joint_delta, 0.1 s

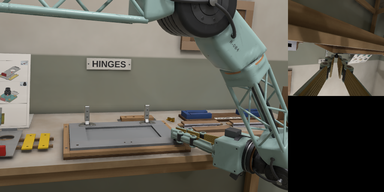R joints 84 86 60 69 102 31, 418 -778 55, 87 50 -3, -50 87 0, 13. Torso joints 242. Camera -433 -416 377, 94 -26 -21, -26 -97 5

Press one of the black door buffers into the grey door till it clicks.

R500504497500499499487
